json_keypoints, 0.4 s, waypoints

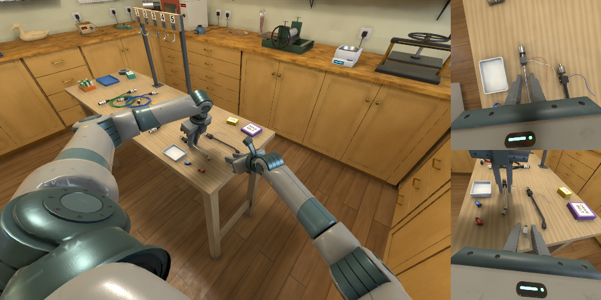R 603 423 825, 27 78 -57, 95 -32 0, 28. L 568 624 823, 2 33 -94, 100 -4 0, 21. Camera 120 58 1422, 57 47 -67, 64 -77 0
{"right": {"points": [571.3, 329.8, 893.9, 580.6, 430.8, 825.4, 626.0, 415.3, 825.5]}, "left": {"points": [566.0, 584.2, 935.8, 588.5, 623.4, 822.7, 547.5, 625.2, 822.7]}}

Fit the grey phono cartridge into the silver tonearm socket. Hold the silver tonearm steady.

{"right": {"points": [571.2, 329.6, 887.1, 580.3, 430.4, 818.3, 625.7, 414.8, 818.2]}, "left": {"points": [565.9, 584.4, 929.2, 588.5, 623.7, 816.2, 547.6, 625.5, 816.1]}}
